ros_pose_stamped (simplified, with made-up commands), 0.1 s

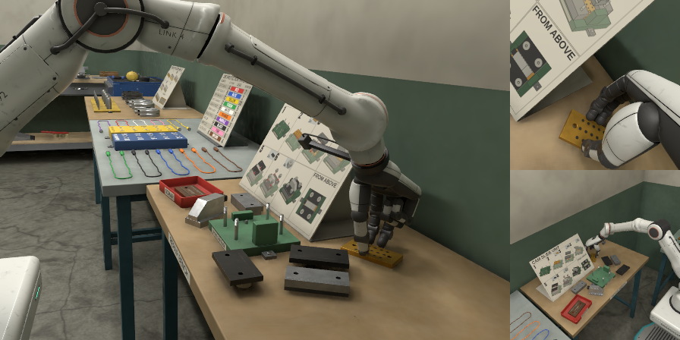R 809 43 29, -1 -1 -100, 87 49 -1, 35, tips 19 41 177, 33 94 177, 9 99 178, -14 60 79, -31 60 72. Base. Camera 316 -655 389, 32 91 -26, 95 -32 4
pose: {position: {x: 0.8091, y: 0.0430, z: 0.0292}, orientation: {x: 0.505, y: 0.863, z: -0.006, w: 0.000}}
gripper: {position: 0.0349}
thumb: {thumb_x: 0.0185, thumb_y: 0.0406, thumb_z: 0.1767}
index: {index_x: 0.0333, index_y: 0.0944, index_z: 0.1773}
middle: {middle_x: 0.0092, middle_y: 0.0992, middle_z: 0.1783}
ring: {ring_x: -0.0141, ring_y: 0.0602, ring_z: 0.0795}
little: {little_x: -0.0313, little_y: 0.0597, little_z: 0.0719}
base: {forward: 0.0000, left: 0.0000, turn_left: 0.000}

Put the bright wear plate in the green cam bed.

pose: {position: {x: 0.8098, y: 0.0437, z: 0.0386}, orientation: {x: 0.506, y: 0.863, z: -0.007, w: 0.000}}
gripper: {position: 0.0204}
thumb: {thumb_x: 0.0252, thumb_y: 0.0776, thumb_z: 0.1630}
index: {index_x: 0.0314, index_y: 0.0794, index_z: 0.1725}
middle: {middle_x: 0.0080, middle_y: 0.0806, middle_z: 0.1717}
ring: {ring_x: -0.0143, ring_y: 0.0606, ring_z: 0.0793}
little: {little_x: -0.0308, little_y: 0.0597, little_z: 0.0718}
base: {forward: 0.0000, left: -0.0001, turn_left: 0.000}
